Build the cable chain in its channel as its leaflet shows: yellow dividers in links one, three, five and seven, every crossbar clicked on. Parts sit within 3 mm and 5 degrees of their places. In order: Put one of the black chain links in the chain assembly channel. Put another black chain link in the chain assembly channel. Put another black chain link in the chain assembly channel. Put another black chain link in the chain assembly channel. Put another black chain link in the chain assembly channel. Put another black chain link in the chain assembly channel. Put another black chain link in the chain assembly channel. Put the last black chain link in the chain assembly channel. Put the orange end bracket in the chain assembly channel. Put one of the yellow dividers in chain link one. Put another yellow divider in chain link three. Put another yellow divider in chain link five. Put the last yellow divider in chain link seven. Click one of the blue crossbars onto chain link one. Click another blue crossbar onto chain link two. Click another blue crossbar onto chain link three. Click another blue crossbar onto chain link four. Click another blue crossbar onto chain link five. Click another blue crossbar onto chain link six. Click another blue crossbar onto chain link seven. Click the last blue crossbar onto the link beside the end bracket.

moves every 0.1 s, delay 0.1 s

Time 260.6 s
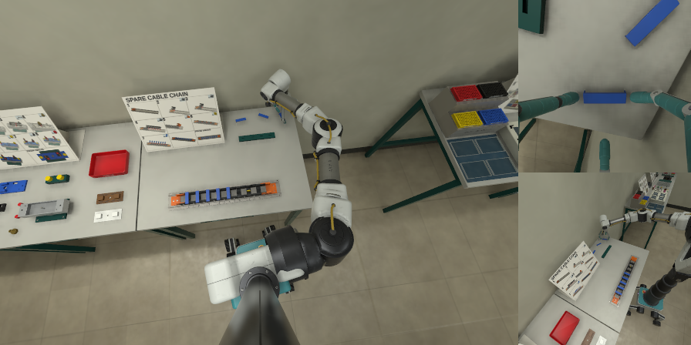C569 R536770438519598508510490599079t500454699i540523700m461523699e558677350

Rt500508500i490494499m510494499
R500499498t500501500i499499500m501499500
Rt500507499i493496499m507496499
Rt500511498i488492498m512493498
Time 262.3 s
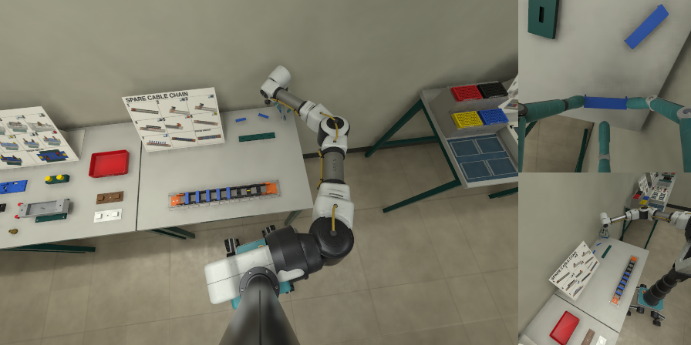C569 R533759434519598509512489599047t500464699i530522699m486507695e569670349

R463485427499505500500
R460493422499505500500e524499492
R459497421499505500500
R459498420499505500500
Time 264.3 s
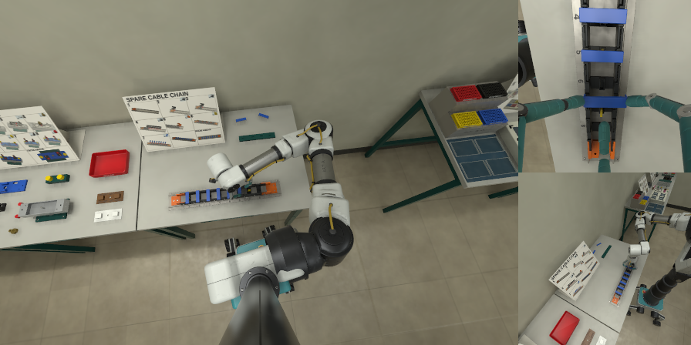C569 R479759326520598503535490593048t500463699i532521699m486507695e552682350

hold
R499500499
hold
hold
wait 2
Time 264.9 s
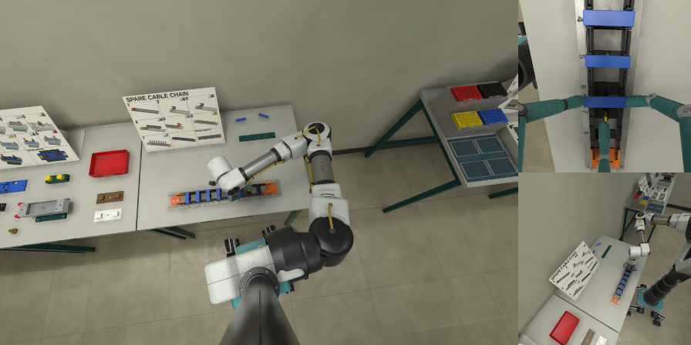C569 R479761325520598503535490593048t500463699i532521699m486507695e552682350

R499500500
hold
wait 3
R499501499
R498504499
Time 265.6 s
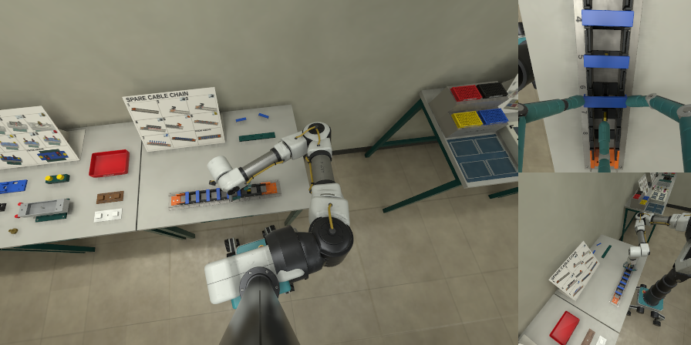C569 R479761326520598503535490593048t500463699i532521699m486507695e552682350

R498507499500501500500
R499509499
R499509499
R500508499
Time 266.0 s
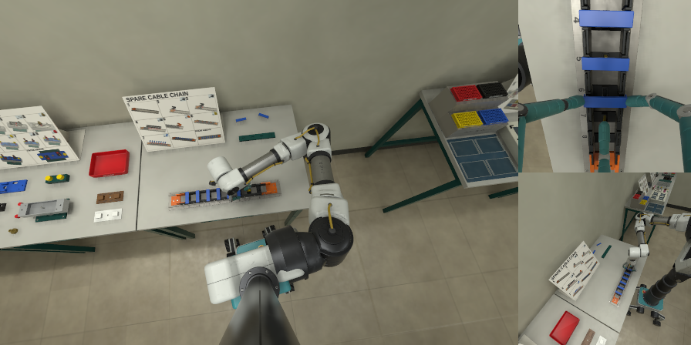C569 R479764326520598502536490593048t500463699i532521699m486507695e551684349

R499507499
R499505499
R499504499
hold
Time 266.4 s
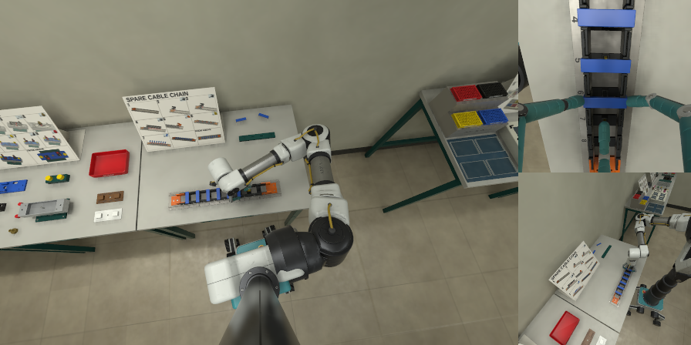C569 R478766326519598503536490593048t500463699i532521699m486507695e551685349

R500501499
R500498499
R500496499
R500495499
hold
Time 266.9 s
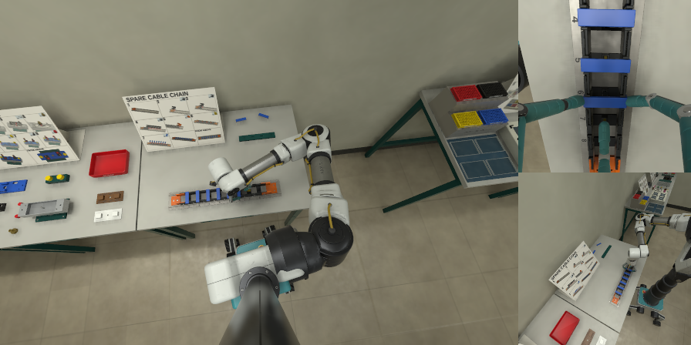C569 R479765326520598502536491593048t500463699i532520699m486507695e552684349

hold
hold
R499498499
hold
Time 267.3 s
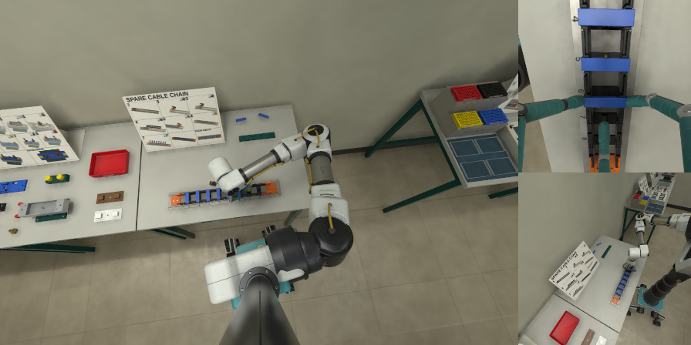C569 R479764326520598502536490593048t500463699i532520699m486507695e552684349

hold
hold
R499501498
R499502498t500512498i488487497
R499503498t500504499i496495499
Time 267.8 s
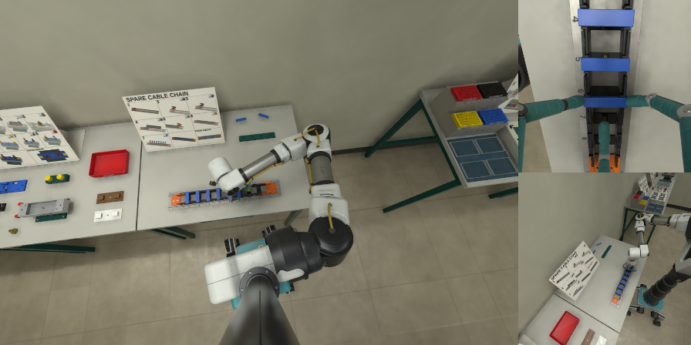C569 R479765326520598502536490593048t500463699i532521699m486507695e551684349

R499501499t500499500i501500500
Rt500498500m499501500
Rt500498500i502500500m498501500
Rt500498500i502500500m497502500
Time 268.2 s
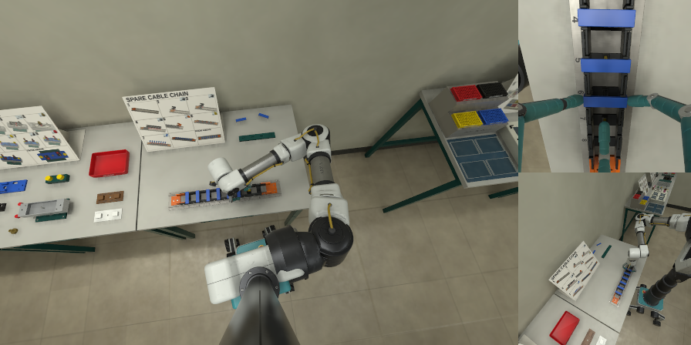C569 R479765326520598502536490593052t500460699i534522699m485508695e551685349

Rt500495500i505502500m492505501
Rt500491500i509503500m481511503
Rt500494500i506502500m480512503
Rt500498500i502500500m485509502
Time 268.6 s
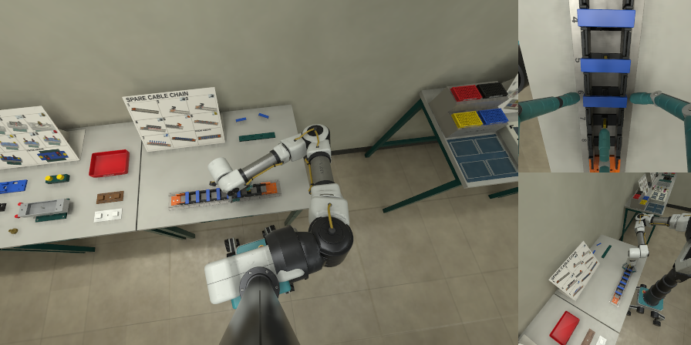C569 R479765326520598502536490593076t500452699i541525699m467519698e551685349

Rt500502500i499499500m493504501
Rm497502501
Ri499499500
hold
R499497499500499500500
R499489503500496500500
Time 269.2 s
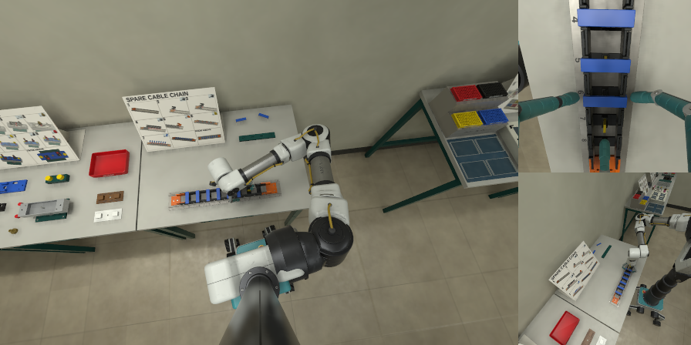C569 R479765326520598502536490593080t500454699i540523699m460523699e551684349

R499480510500491501500
R499477531500481501500
R500480552500471502500e517471506
R500487572500463502500
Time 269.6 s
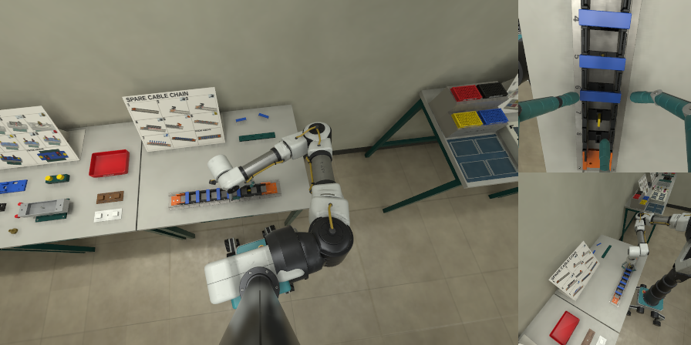C569 R478760331518598505524491597080t500454699i540523699m460523699e554679351

R500493582499458502500
R500496586499456502500
R500498588499455502500e517480501
R500498588499455503500e512482501
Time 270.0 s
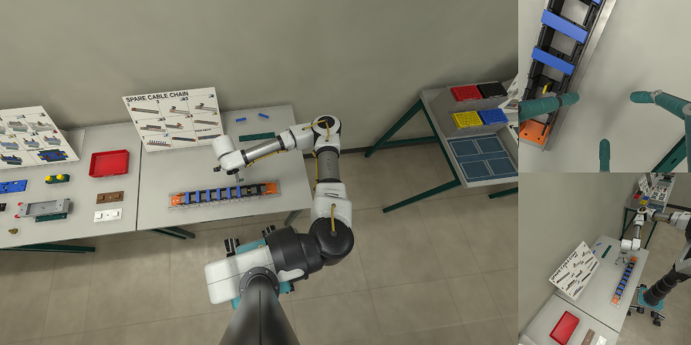C569 R478758356513599510481493598080t500454699i540523699m460523699e559672351

R500498589498454502500
R500498589498454502500
R499498589498454502500
R499499589498454502500
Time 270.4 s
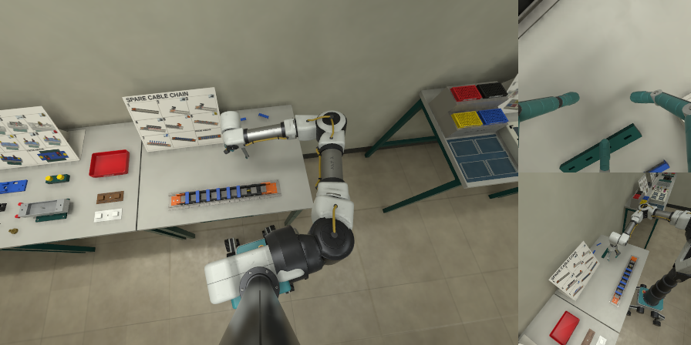C569 R477758385505599511437495578080t500454699i540523699m460523699e559668352

R499499587499455501500e472497504
R500504581499458501500e463500504
R499509569499463500500
R499517547500473500500
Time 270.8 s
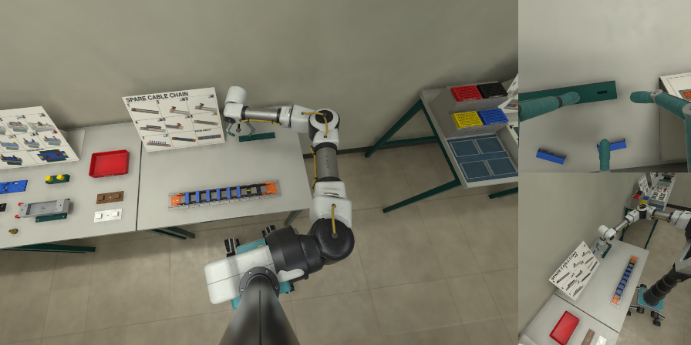C569 R476759412499600509409495541080t500454699i540523699m460523699e549667353

R499522525501484500500
R500518509501492500500
R500511501
hold
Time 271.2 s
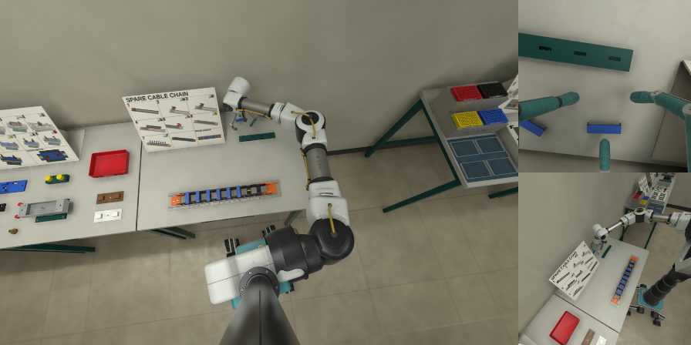C569 R476765421497600508403496523080t500454699i540523699m460523699e543671352

hold
hold
hold
hold
hold
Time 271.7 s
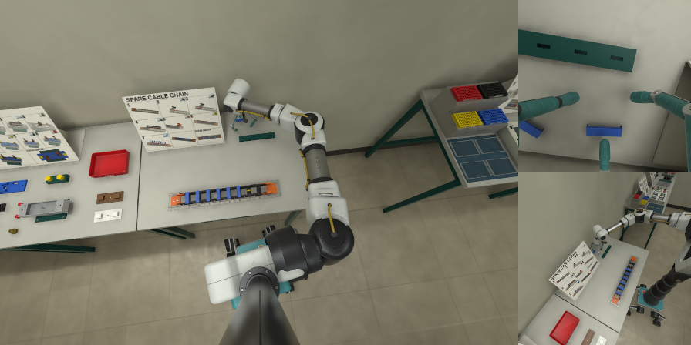C569 R476766421497600508403496522080t500454699i540523699m460523699e543671352

hold
R500498498
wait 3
R500503499
R500508499
R500512499
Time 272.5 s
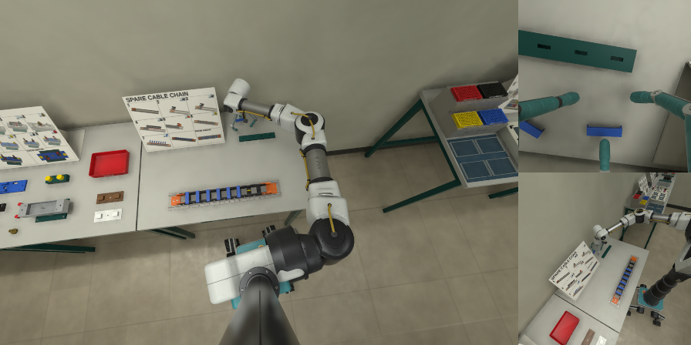C569 R476767421497600508403496522080t500454699i540523699m460523699e543672352

R499511499
R499508498
R499505498
R498502497
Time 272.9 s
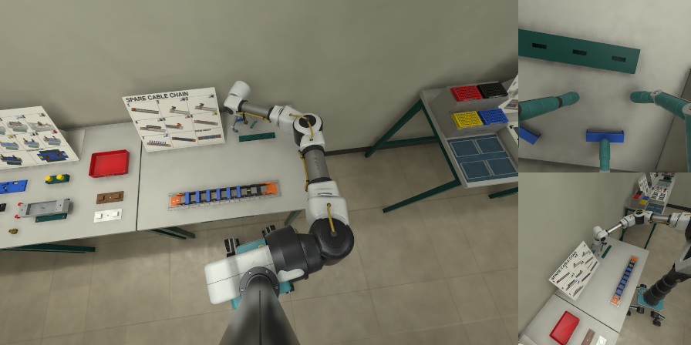C569 R477770421497600508403496522080t500454699i540523699m460523699e542674352

R498500497
R496500495
R495500494
R494499492
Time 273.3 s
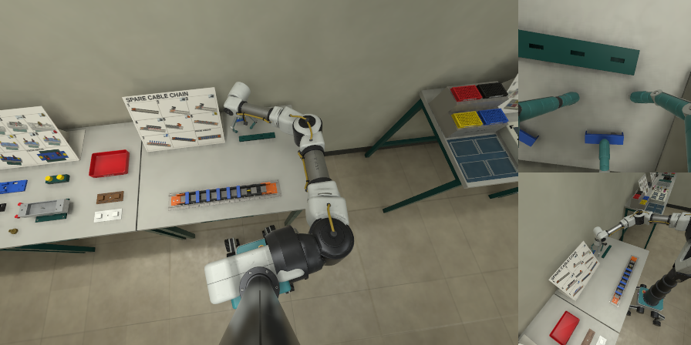C569 R476771421497600509403495522080t500454699i540523699m460523699e542674352

R493499492
R493499492m501500501
R494499492
R495499493
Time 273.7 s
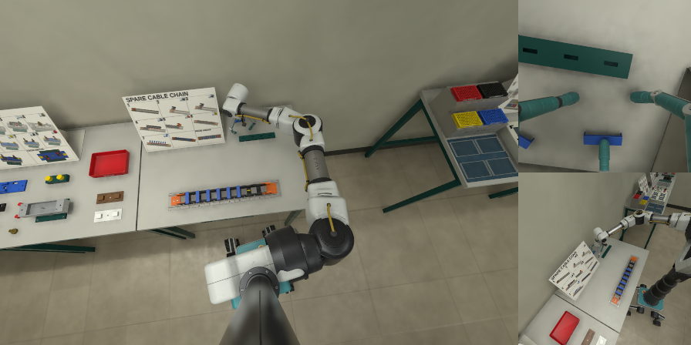C569 R474771419497600509403495522081t500454699i540523699m459523699e542674352

R497499495
R498497497
R499493498m502501500
R499488499
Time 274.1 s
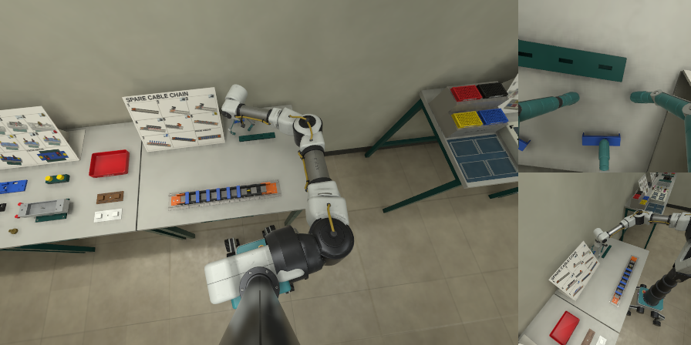C569 R473770417497600509403495522080t500454699i540523699m459523700e542674352

R499485499m501500500e500490502
R499487498m500499500e499493502
Re499495501
hold
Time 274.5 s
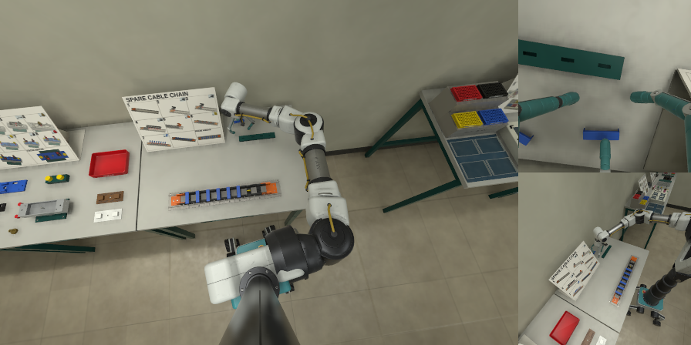C569 R473767417497600508403495522080t500454699i540523699m460523700e542671352

hold
hold
R500489499
R499480502502501500500
